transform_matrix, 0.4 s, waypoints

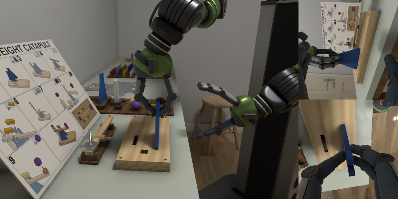R 543 -9 870, -8 8 -99, -76 64 11, 3, tips 0 -10 145, 12 10 146, -12 10 146. L 394 8 838, 76 -64 -4, -3 2 -100, 126, tips 0 75 145, 12 -74 147, -12 -74 147. Base. Camera 868 399 1069, -56 -77 -31, -81 59 0
right matrix: -0.643 -0.761 -0.081 0.543 -0.766 0.639 0.076 -0.009 -0.005 0.111 -0.994 0.870; gripper: 0.003; thumb: 0.000 -0.010 0.145; index: 0.012 0.010 0.146; middle: -0.012 0.010 0.146
left matrix: -0.644 -0.029 0.765 0.394 -0.765 0.024 -0.643 0.008 0.001 -0.999 -0.038 0.838; gripper: 0.126; thumb: 0.000 0.075 0.145; index: 0.012 -0.074 0.147; middle: -0.012 -0.074 0.147
base: 0.000 0.000 0.000

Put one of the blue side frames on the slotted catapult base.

right matrix: -0.643 -0.761 -0.083 0.543 -0.765 0.639 0.076 -0.010 -0.005 0.112 -0.994 0.870; gripper: 0.008; thumb: 0.000 -0.013 0.145; index: 0.012 0.013 0.146; middle: -0.012 0.013 0.146
left matrix: -0.644 -0.030 0.765 0.394 -0.765 0.024 -0.643 0.008 0.001 -0.999 -0.038 0.838
